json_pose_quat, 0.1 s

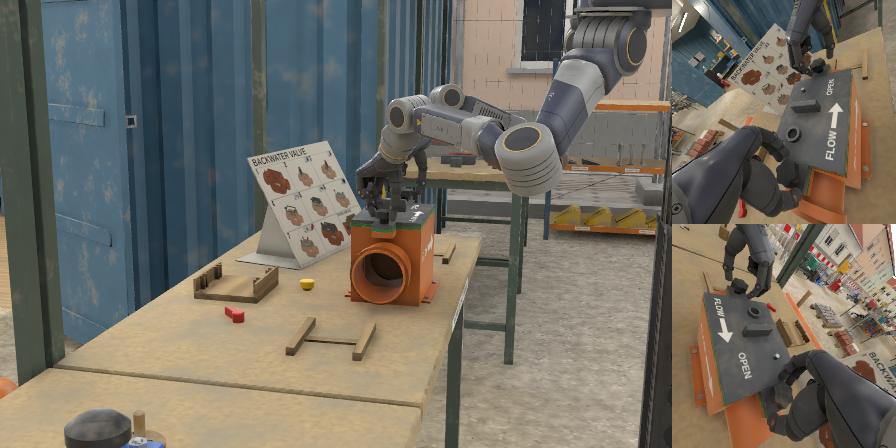R 484 -130 205, 0 -1 -100, 78 63 -1, 46, tips 15 16 124, 24 78 125, 6 77 125, -10 40 66, -21 39 59. L 494 124 204, -1 0 -100, -67 74 1, 46, tips 16 -16 124, 24 -78 125, 7 -77 125, -10 -40 66, -21 -39 59. Base. Camera 212 1779 544, 22 -95 -21, -97 -23 0
{"right": {"position": [0.484, -0.130, 0.205], "rotation": [0.001, -0.431, -0.902, 0.004], "gripper": 0.046, "thumb": [0.015, 0.016, 0.124], "index": [0.024, 0.078, 0.125], "middle": [0.006, 0.077, 0.125], "ring": [-0.010, 0.040, 0.066], "little": [-0.021, 0.039, 0.059]}, "left": {"position": [0.494, 0.124, 0.204], "rotation": [0.003, 0.359, -0.933, -0.003], "gripper": 0.046, "thumb": [0.016, -0.016, 0.124], "index": [0.024, -0.078, 0.125], "middle": [0.007, -0.077, 0.125], "ring": [-0.010, -0.040, 0.066], "little": [-0.021, -0.039, 0.059]}, "base": [0.000, 0.000, 0.000]}

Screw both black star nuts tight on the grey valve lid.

{"right": {"position": [0.485, -0.131, 0.206], "rotation": [0.003, -0.230, -0.973, 0.000], "little": [-0.021, 0.039, 0.060]}, "left": {"rotation": [0.000, 0.542, -0.841, -0.002], "thumb": [0.015, -0.016, 0.124], "index": [0.024, -0.077, 0.125], "ring": [-0.010, -0.040, 0.065]}}
